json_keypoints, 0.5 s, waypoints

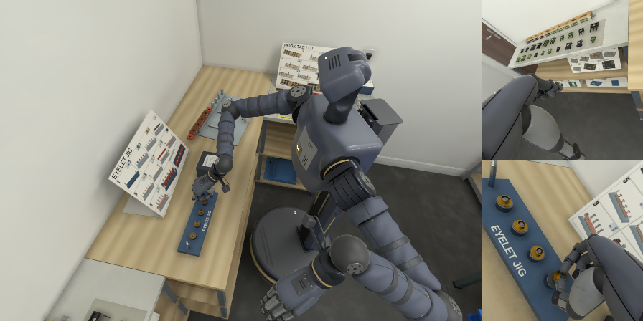R 518 -33 49, 0 0 -100, 99 12 0, 3, tips 17 32 107, 18 57 109, 6 44 68, -10 42 60, -21 41 54. L 327 442 316, 0 0 -100, -97 -26 0, 96, tips 15 12 123, 21 -106 124, 4 -106 125, -13 -107 122, -28 -104 102. Base. Camera 475 560 990, -13 -64 -76, -98 17 2
{"right": {"points": [518.3, -33.4, 169.2, 506.9, -34.4, 49.2, 529.7, -31.6, 49.2], "thumb": [17.2, 32.5, 107.1], "index": [18.3, 56.9, 108.6], "middle": [6.3, 44.0, 67.6], "ring": [-10.0, 41.6, 59.9], "little": [-21.2, 40.6, 54.2]}, "left": {"points": [327.7, 441.9, 435.9, 271.4, 427.1, 315.9, 383.5, 456.9, 315.8], "thumb": [15.1, 12.0, 123.1], "index": [21.1, -105.7, 124.2], "middle": [4.0, -106.2, 125.3], "ring": [-12.6, -106.9, 121.5], "little": [-28.2, -104.4, 102.2]}, "base": [0.0, 0.0, 0.000]}

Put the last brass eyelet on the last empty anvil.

{"right": {"points": [518.6, -33.3, 161.3, 508.6, -34.1, 41.3, 528.8, -31.6, 41.3], "thumb": [16.8, 33.7, 106.0], "index": [18.8, 52.0, 105.8], "middle": [6.3, 44.2, 67.1], "ring": [-10.1, 41.5, 59.9], "little": [-20.8, 40.6, 54.3]}, "left": {"points": [327.6, 441.9, 435.9, 271.3, 427.1, 316.0, 383.4, 456.8, 315.8]}, "base": [0.0, -0.1, 0.000]}
